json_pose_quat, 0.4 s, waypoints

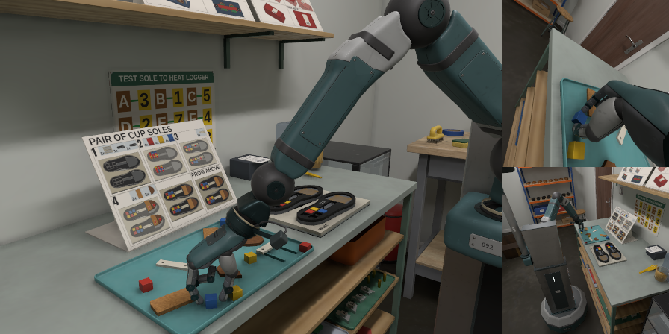R 488 -394 23, -4 -5 -100, 78 -62 0, 15, tips 15 26 124, 16 68 125, 7 44 68. Base. Camera 889 52 422, -73 -64 -25, -66 75 0
{"arm": {"position": [0.488, -0.394, 0.023], "rotation": [0.014, 0.901, 0.433, -0.030], "gripper": 0.015, "thumb": [0.015, 0.026, 0.124], "index": [0.016, 0.068, 0.125], "middle": [0.007, 0.044, 0.068]}, "base": [0.000, 0.000, 0.000]}

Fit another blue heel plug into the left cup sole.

{"arm": {"position": [0.487, -0.395, 0.024], "gripper": 0.009, "thumb": [0.015, 0.030, 0.124], "index": [0.015, 0.063, 0.125], "middle": [0.007, 0.044, 0.074]}}
